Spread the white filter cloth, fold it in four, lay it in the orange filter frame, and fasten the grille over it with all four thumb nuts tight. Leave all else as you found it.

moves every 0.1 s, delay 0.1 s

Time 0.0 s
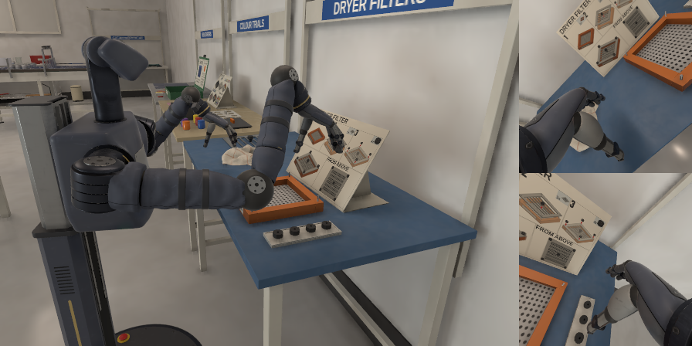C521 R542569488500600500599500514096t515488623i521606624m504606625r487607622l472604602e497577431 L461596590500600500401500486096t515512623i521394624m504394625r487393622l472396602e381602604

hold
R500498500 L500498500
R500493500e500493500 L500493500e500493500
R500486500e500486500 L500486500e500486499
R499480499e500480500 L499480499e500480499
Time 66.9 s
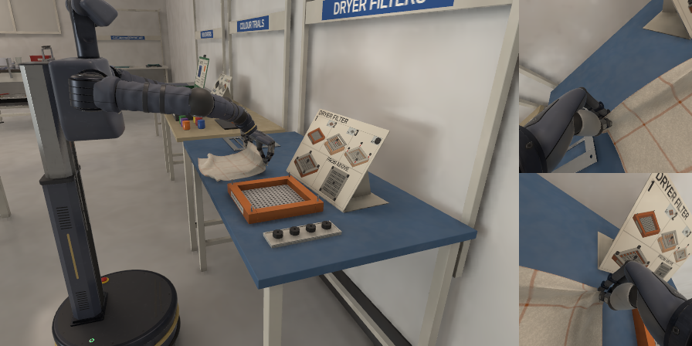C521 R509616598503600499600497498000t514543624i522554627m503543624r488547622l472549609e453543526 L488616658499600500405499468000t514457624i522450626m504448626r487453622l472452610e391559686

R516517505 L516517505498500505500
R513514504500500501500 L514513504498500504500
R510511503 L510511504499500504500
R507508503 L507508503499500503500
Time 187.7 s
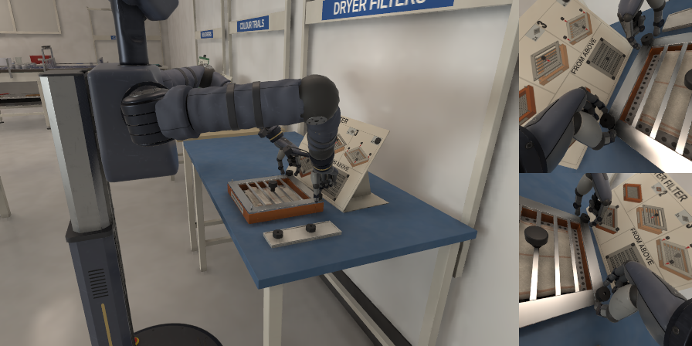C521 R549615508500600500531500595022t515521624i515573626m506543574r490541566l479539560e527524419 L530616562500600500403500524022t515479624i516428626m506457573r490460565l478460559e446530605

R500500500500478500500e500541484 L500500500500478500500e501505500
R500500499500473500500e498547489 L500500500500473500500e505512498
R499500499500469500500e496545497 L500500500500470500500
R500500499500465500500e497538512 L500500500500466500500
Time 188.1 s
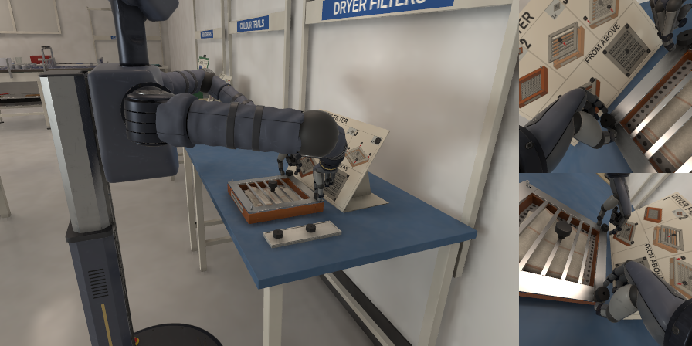C521 R549615508500600500494500600022t515521624i515573626m506543574r490541566l479539560e527540414 L530616562500600500401500487022t514479625i515427626m506457574r490460566l478461560e447534605

R500501500500458500500 L501500500500458501500
R500501501500452500500 L500501499500452501500
R500500501500450500500 L500500500501451500500e533511475
R500500500500450500500 L500500500501450501500
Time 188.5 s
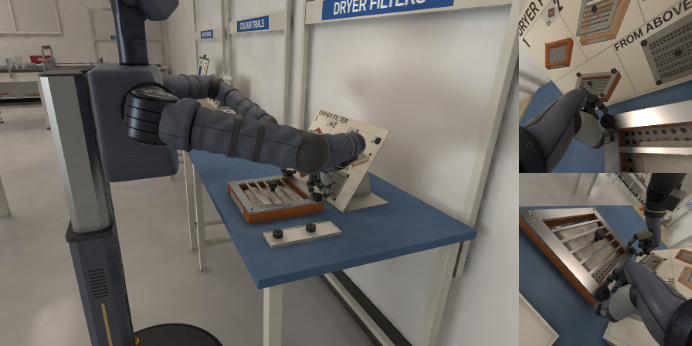C521 R549616508500600500434500575022t515521624i515573626m506543574r490541566l479539560e526552425 L531615562500600499430500429022t514479625i515427626m506457574r490460566l478461560e456540599

R500499500500450499500 L500500500500450501500e532510470
R500499501499453499500 L499501499500453501500
R500499501499461499500 L499500499500461501500
R500499500499472498500 L499500499500472501500
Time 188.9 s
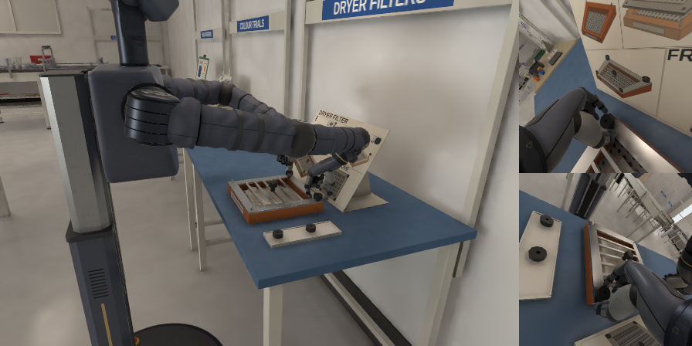C521 R549616508498600501401498514022t515521624i515573626m506543574r490541566l479539560e522552451 L531615562501600500494500400022t514479625i515427626m506457574r490460566l478461560e469544587

R501499499498486498500 L499500499500487501500
hold
R501499500499499499500 L500500499500500500500
hold
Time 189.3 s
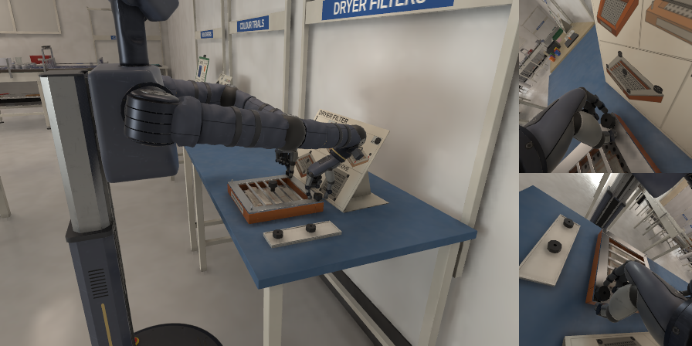C521 R549615508499600500400499495022t515521624i515573626m506543574r490541566l479539560e518551463 L530615562500600500512500401022t514479625i515427626m506457574r490460566l478461560e472547583

hold
R500500500500501500500t500506500i500494500 L500500500500501500500t501494500i500506500
R500500500500502500500t500510500 L500500500500502500500
R500500499500502500500t500504500i500494500 L500500500500502500500t501494500i500506500
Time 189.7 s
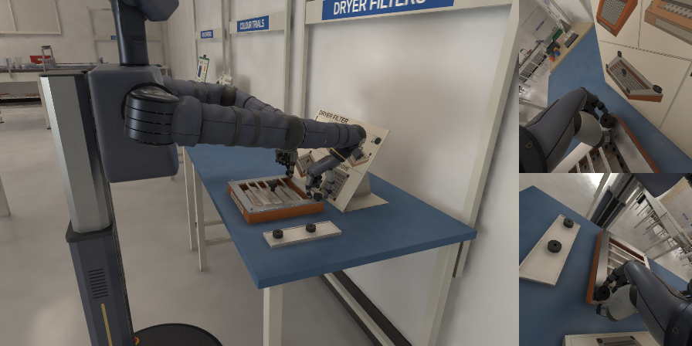C521 R549615508500600500400500496018t515524624i515571626m506543574r490541566l479539560e518551463 L531615562500600500511500401018t515476625i515430626m506457574r490460566l478461560e472547583

R500500499500502500500t500503500i500494500 L500500500500502500500i500506500
R500500500500502500500t500507498i501491498 L500500500500502500500t501485496i502515496m500500499r500499499l501499499
R500500500500504500500t502524492i504475491m500500498r500500497l500500498 L500500500500504500500t502472490i504528489m500500497r500500497l501499497
R500500500500513500500t505538483i507463481m500500497e509497479 L500500500500513500500t504465485i506533484
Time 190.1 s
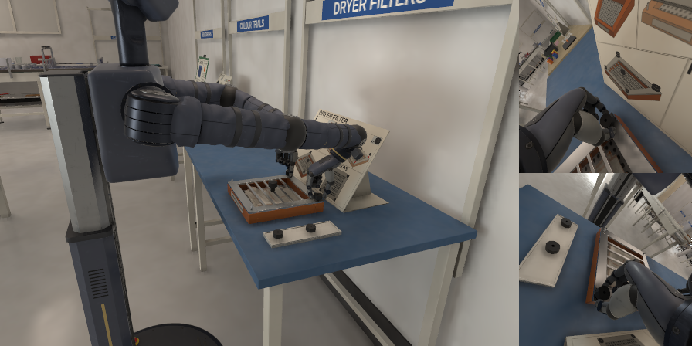C521 R549615508500600500400500499013t515528624i515567626m506543574r490541566l479539560e518551462 L531616562500600500508500400013t516473625i516434626m506457573r490460566l479461559e471547584

R500499500500524500500t505538482i507462481m500500497r500500497l501500497 L499499500500524500500t503468487i506531486m500500497r500500497
R500499499500536499500t505539481i507461480m500500497r500500497l501500497 L499499500500535500500t503464484i507534484m500500497r500500497l501500498e484486520
R500499499500544499500t506538482i507462481m500500497r500500497 L499499500500544500500t501465485i506533485m500500497l501499498
R500499499501547500500t505536484i506464483m500500497r500500497l500500498 L499499500500547500500t501467486i506531486m500500497r500500497l500500498
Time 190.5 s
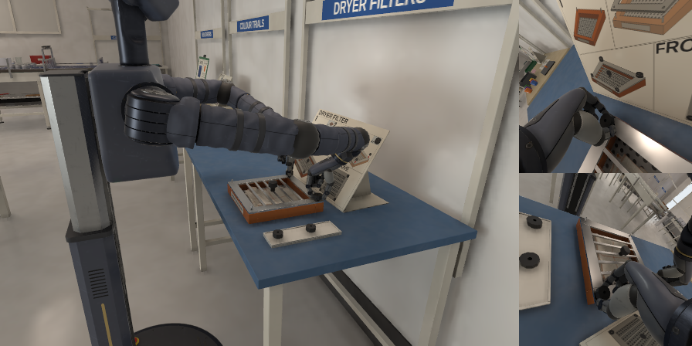C521 R549616508501600499409501540010t514529624i516566625m507544570r490540562l479539556e524551447 L531616562500600500466500406011t517472624i515435625m506456570r490460562l479460556e467543589

R500500500501548500500t506533486i505466485m500500497r500500497l500500498e505499442 L499499501500548500500t500469488i505530488m500500497r500500497l500500498e469488526
R500499500501549500500t505530488i505470487m500500497l500500498 L500499501500548499500t500472489i504528489m500500497l500500498
R500499500501548500500t505527490i504473489m500500497r500501497l500501498 L500500501499547499500t500473490i504526490m500500497r500499497l500499498e470489521
R500500500501542500500t505524492i503475491m500500497l500501498e500483467 L500499501499542499500t501475491i500524490m500500497l500499498
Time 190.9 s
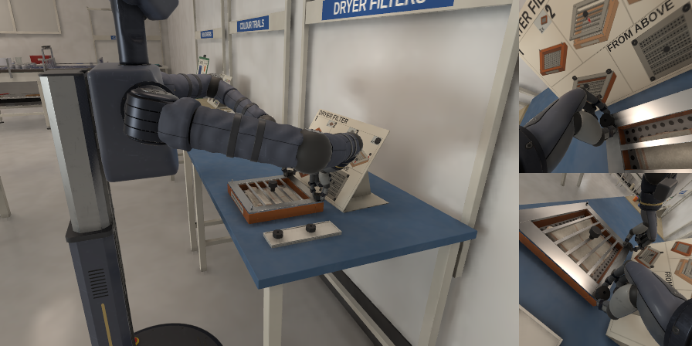C521 R549615508500600499459501591011t514529624i516566625m507544566r490540559l479539554e526551422 L530616562499600500412500452010t514471624i521436626m507456566r490460559l479460553e455539600

R500500500501536500500t505523492i503477492 L501499501500536499500t506473491i497524490m500499498
R500500500501532500500t504522493i504478493m500501498r499501499l500501499e502473490 L501500502500532500500t508472489i498527488r500499499l500499499
R500500500500528500500t503521493i503479493l500501499e501482495 L500499503499528500500t508472490i502525490m500499499l500499499e494486503
R500499501500525500500t503523492i504477492r499501499 L500500501499525500500t504478493i498520493r500499499
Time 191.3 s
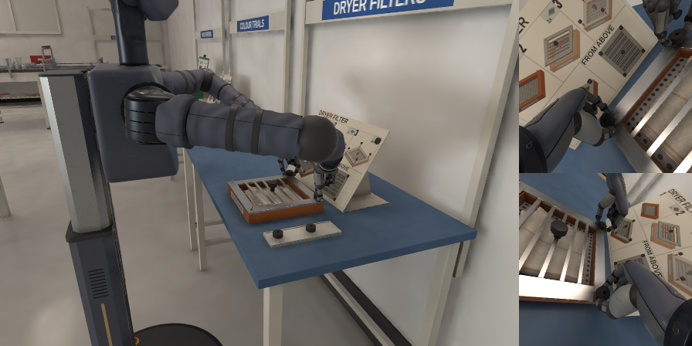C521 R549615508500600500511500599012t515529624i515566626m507544563r490542557l478541552e527542412 L530616562499600501400499504011t515472624i522436626m507455563r490459557l478459551e447534605

R500500500501524500500t504525491i504476491r500501499l500501499e500499497 L501500500500524500500t506468487i499530486r500498499e504482497
R499500500500523500500e498512494 L501500502500523500500t505469488i504528488
R500500501500522500500e497522496 L501500502500521500500t503472490i505526490e500501500
R500500501500522500500e496525498 L501500502500520500500t500474491i504523491e493520505
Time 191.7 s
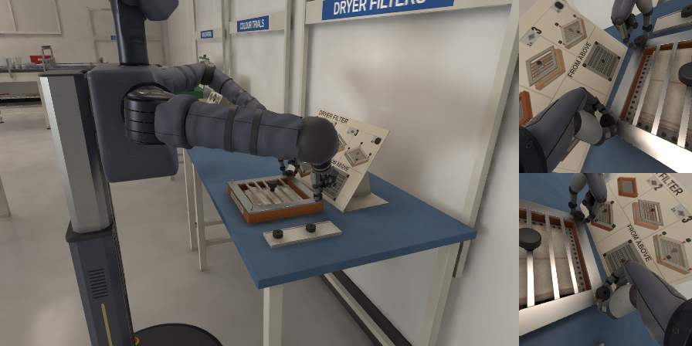C521 R549616508500600500545500589012t514529624i515566625m507545563r490542556l478542551e526542410 L530616562500600500408499539012t520472624i515436625m507455563r490457556l478458551e448527604

R500499501500522500500t505526491i504475491r500501500 L500500501500521500500t497475491i503522492e492528506
R501499501500521500500t506527490i504474490 L500500500500521500500t499472490i500525490e493530503
R501499500500524500500t507527490 L501499501500524500500e496535500
R501500500499532500500 L501500501499532500500t498474491i504524491e505534494
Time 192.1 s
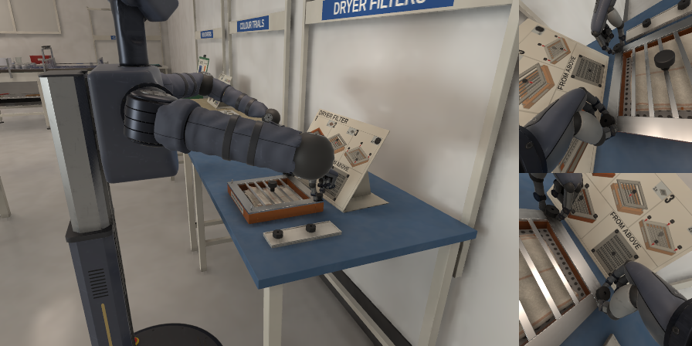C521 R549615508500600500571500570012t512528624i515565625m507545563r490543556l478542551e525550411 L530616562500600501425499566012t520472624i517435626m507455563r490457556l478458551e445537606

R501500500499539500500t508526491i504475491 L500500500499539500500
R501500500500544500500 L501500500500543500500t497472490i500526489
R501500500500545500500 L501500501500545500500
R500500500499540500500t508526491i504477491e498508536 L501500501500540500500t495475491i505524491
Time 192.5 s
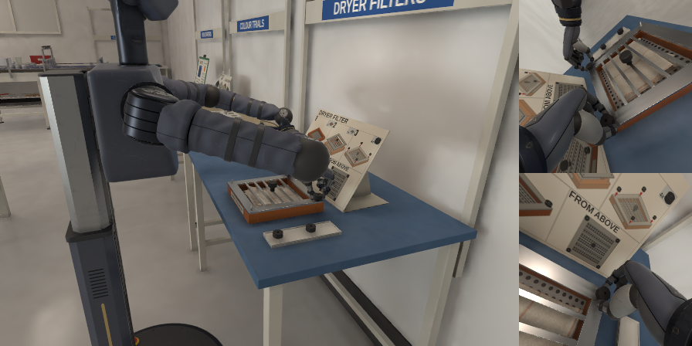C521 R549615508500600501598500518012t512528624i515565625m507545563r490543556l478542551e525555420 L530616562500600500475500597011t521471624i515435625m507455563r490457556l478458551e451549601

R500500500499531500500e499500530 L502499500500531500500t493477492i504523492
R500499500499518500500t512525492i504478492 L501499500501518500500t492479493i504522492
R500499499
Rt515527490i503477491 Lt492479493
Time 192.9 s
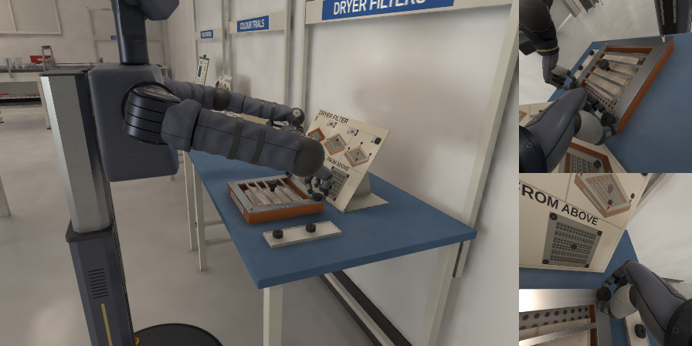C521 R549616508500600500598500481012t508528624i516565625m507545563r490543556l478542551e525557432 L531616562501600499512501599011t522471624i515434626m507455563r490457556l478458551e461551593

Rt516528490i503476491
Rt516529489i503475490 Lt491479493
hold
R500499501500504500500t516532487i501472488 L500500500500504500500
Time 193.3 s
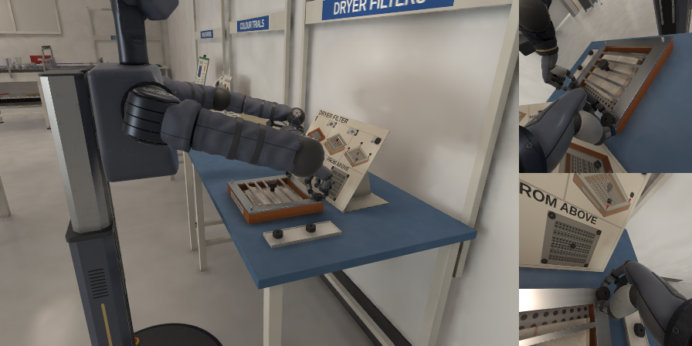C521 R549616508500600500598500481011t510528624i520565625m507545563r490543556l478542551e525557432 L530616562500600500512500599012t520471624i515434626m507455563r490457556l478458551e462551593

R500500501500517500500t515534485i501470486 L501500500500518500500
R500500501500529500500t515535485i502469486 L501500500500529500500
R500499500500522500500t516533486i504471488 L500500499500521501500t492478492i504524491
R500499500500509500500t517532487i503473489 L499499499501508501500
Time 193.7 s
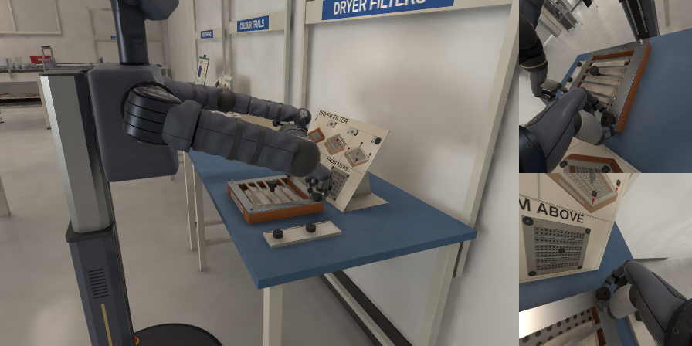C521 R549616508500600500590500455012t510528624i517565625m507545563r490543556l478542551e523559438 L531616562500600499538501592012t519471625i515434626m507455563r490457556l478458551e467551587

Rt518530489i504478492 L499499500
Rt515526490i503481493 L500500500500501500500t494477492i505525491
Rt514524491i501480493 Lt495476491i505525490
R502500504t513523492i502482494
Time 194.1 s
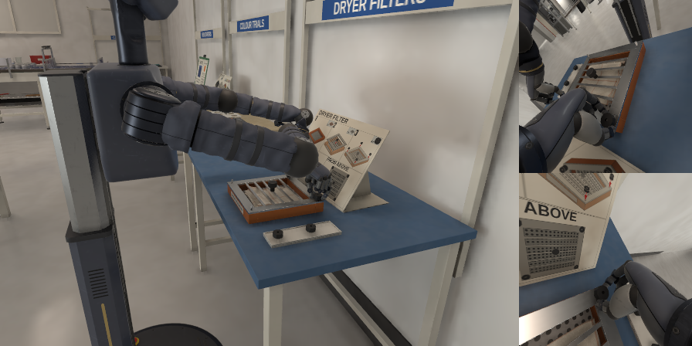C521 R549615507500600499588500452012t513528624i515564625m507545563r490543556l478542551e523560439 L531616562500600500541500591012t516472624i516434626m507455563r490457556l478458551e469551585

R501500504501503500500i502483494 L500500500500503500500t495473490i502527489
R501500504501517500500e498497517 L500500501500517500500t498469488i502530487
R502500503500529500500i502482494e498489527 L501499500500530500500t499466486i504532485
R503499503500522500500t514527490i504478493 L502499500500522500500t500468487i506531486
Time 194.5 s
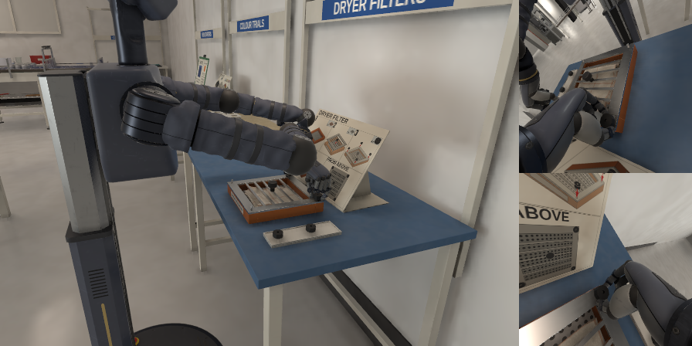C521 R549616507500600500579500438011t513529624i515565625m507545563r490543556l478542551e523560442 L530616562500600500556500583012t514472624i515435625m507455563r490457556l478458551e471551583

R503499503t516529488i504476491 L502499500500509500500t498470488i505530487
L501499500
Lt496471489i505529488
Rt517528489i504478492
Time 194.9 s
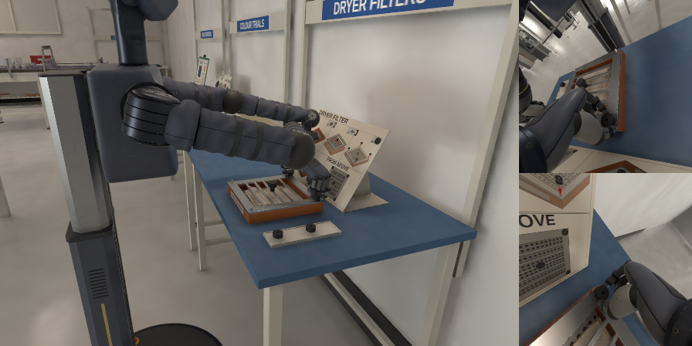C521 R549616507499600499570500429011t511529624i515565625m507545563r490543556l478542551e522558447 L530616562500600500566500575012t517472624i517435625m507455563r490457556l478458551e475551578

hold
R503499503501504499500t516526490i503479492e500495504 L501500500500503500500t496473490i505528489
R503500503501517499500e499487516 L501500500500517500500t495474490i505527489
R503500503501529500500e497483525 L501500500500529500500i505526490
R503499503500522500500 L501500500500522501500t495474491
